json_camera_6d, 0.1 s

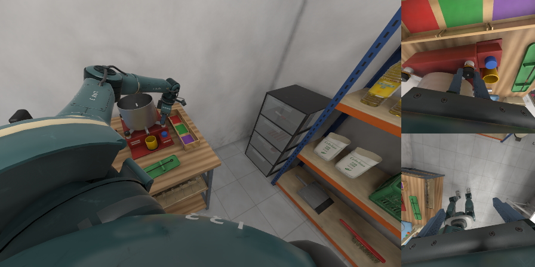R 365 -15 65, 0 73 68, 77 43 -46, 110. L -214 -75 756, -38 71 60, 11 68 -73, 25. Base. Head 39 43. Camera 1420, 0 -73 -68
{"right": {"position": [0.365, -0.015, 0.065], "rotation": [0.633, -0.526, 0.568, 0.774, 0.431, -0.465], "gripper": 0.110}, "left": {"position": [-0.214, -0.075, 0.756], "rotation": [0.920, 0.211, 0.330, 0.107, 0.675, -0.730], "gripper": 0.025}, "base": [0.000, 0.000, 0.000], "head": [0.687, 0.747]}

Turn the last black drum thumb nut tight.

{"right": {"position": [0.365, -0.015, 0.065], "rotation": [0.633, -0.526, 0.568, 0.774, 0.431, -0.465], "gripper": 0.110}, "left": {"position": [-0.214, -0.075, 0.756], "rotation": [0.921, 0.217, 0.324, 0.098, 0.675, -0.731], "gripper": 0.038}, "base": [0.000, 0.000, 0.000], "head": [0.688, 0.747]}
